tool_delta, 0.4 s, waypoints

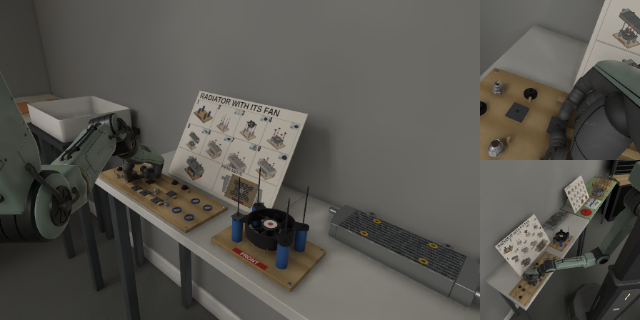R -299 441 862, -25 94 24, 70 0 71, 7, tips 22 37 129, 24 75 131, 8 52 89, -13 48 80. Base. Camera 445, 1 39 92, 100 -4 0

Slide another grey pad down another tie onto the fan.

R500500500500500500497t500501498i500497498m500500495r500500495 B500500500
